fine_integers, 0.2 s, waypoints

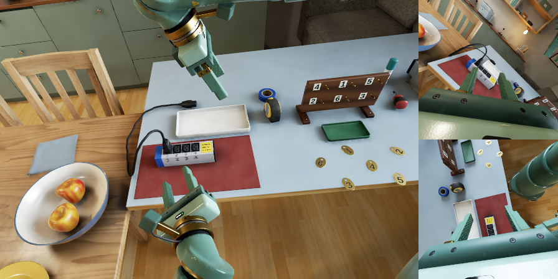R 508 -273 295, -33 -25 -91, -60 80 0, 72. L 501 -79 170, 78 -60 -19, -48 -76 43, 46. Camera 249 94 615, 43 -51 -75, -82 -56 -10
50772,-27281,29548,8590,-25894,1911,7200,50054,-7880,16996,20056,-2027,14039,4586

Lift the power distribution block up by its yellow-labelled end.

50753,-27279,29562,8551,-25933,1958,7200,51000,-8240,16821,19274,-4356,16338,4586
